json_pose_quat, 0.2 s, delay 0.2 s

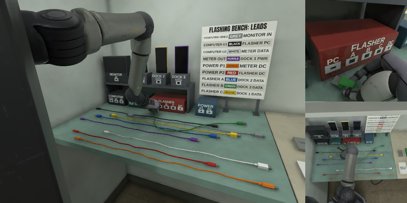R 394 -532 19, 59 -21 -78, -33 -94 0, 3, tips 13 29 104, 13 52 105, 5 37 57, -8 34 51. Base. Camera -380 -160 362, 85 -41 -33, -45 -89 -5
{"arm": {"position": [0.394, -0.532, 0.019], "rotation": [0.056, 0.930, -0.158, 0.328], "gripper": 0.003, "thumb": [0.013, 0.029, 0.104], "index": [0.013, 0.052, 0.105], "middle": [0.005, 0.037, 0.057], "ring": [-0.008, 0.034, 0.051]}, "base": [0.000, 0.000, 0.000]}

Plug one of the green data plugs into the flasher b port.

{"arm": {"position": [0.394, -0.531, 0.038], "gripper": 0.000, "thumb": [0.013, 0.038, 0.102], "index": [0.014, 0.043, 0.102], "middle": [0.005, 0.037, 0.054], "ring": [-0.008, 0.034, 0.049]}}
